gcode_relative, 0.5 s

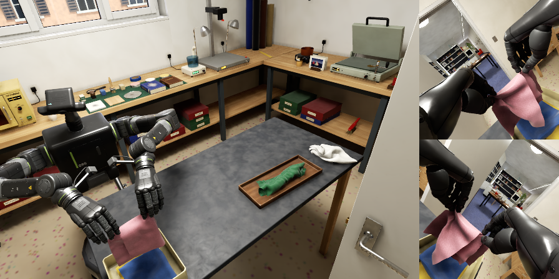R 729 -55 228, 44 20 -88, 83 29 48, 0, tips 20 40 124, 24 56 126, 4 53 125, -13 47 122, -27 50 110. L 730 54 228, 43 -21 -88, -83 30 -48, 0, tips 14 -42 123, 23 -51 126, 3 -52 125, -12 -47 122, -28 -49 109. Base. Camera 1295 -64 823, -70 46 -54, 59 80 -8

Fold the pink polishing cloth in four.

T1 G91 G1 X50.4 Y1.6 Z-7.5 A0.2 B-5.3 C-0.2 S0.0
T1 M100 (thumb) -0.1 1.0 -0.6
T1 M100 (index) 0.0 -1.1 -0.1
T1 M100 (little) 0.1 -0.9 0.0
T2 G91 G1 X50.2 Y2.1 Z-7.5 A-0.2 B-5.1 C0.1 S0.0
